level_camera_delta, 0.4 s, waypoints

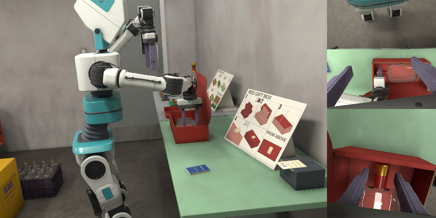R 119 496 1507, 1 100 0, -100 1 -9, 56. L -75 144 1502, 0 100 0, -22 0 98, 128. Base. Camera 565, -2 24 97, 100 6 0

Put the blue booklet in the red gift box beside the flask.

R488438448510493505540 L500500500
